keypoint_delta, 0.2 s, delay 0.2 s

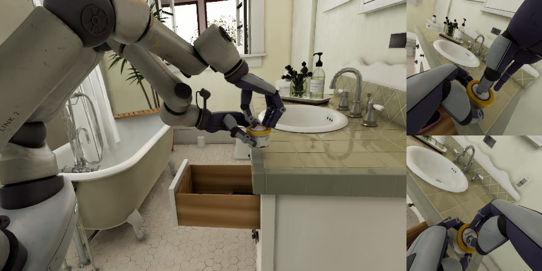R 144 200 654, 3 100 1, 98 -3 21, 20, tips 17 36 135, 24 71 137, 6 73 136, -14 77 133. L 138 242 653, 74 49 -47, -53 0 -85, 55, tips 12 -17 136, 26 -88 138, 5 -88 139, -11 -28 70. Camera 527, -2 33 94, 100 7 0

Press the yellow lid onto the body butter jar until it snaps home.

R500499499496501500507500503t499496502i500502501m500502501r500500500 L500498500508501512493501487t508461489i498520496m500523493r500500501
